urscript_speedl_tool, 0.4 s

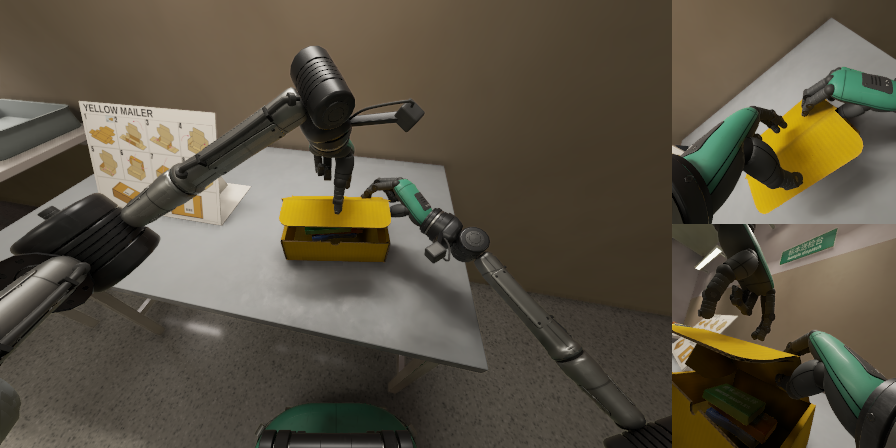R 78 345 398, -74 50 45, -17 -79 59, 3, tips 13 38 123, 24 57 125, 9 56 124, -10 43 56, -22 42 51. L 10 285 348, -2 99 -13, -12 -13 -98, 76, tips 15 -2 124, 24 -92 126, 6 -92 125, -10 -40 66, -22 -39 60. Base. Head 0 38. Camera 1267, 0 73 68, 100 0 0

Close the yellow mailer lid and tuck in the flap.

speedl(in_tool([0.000, 0.000, 0.000, 0.00, 0.00, 0.00]), a=5) # right
rq_move(255) # right
set_thumb([0.000, 0.000, 0.000]) # right
set_index([0.000, 0.000, 0.000]) # right
set_middle([0.000, -0.002, -0.002]) # right
set_ring([0.000, 0.000, 0.000]) # right
set_little([0.000, 0.000, 0.000]) # right
speedl(in_tool([0.033, -0.027, 0.063, -0.23, -0.01, 0.02]), a=5) # left
rq_move(73) # left
set_thumb([0.000, -0.019, 0.003]) # left
set_index([0.000, 0.006, 0.000]) # left
set_middle([0.000, 0.008, 0.000]) # left
set_ring([0.000, 0.000, -0.003]) # left
set_little([0.001, 0.000, -0.003]) # left
set_base([0.000, 0.000, 0.000])
set_head([0.00, 0.00])
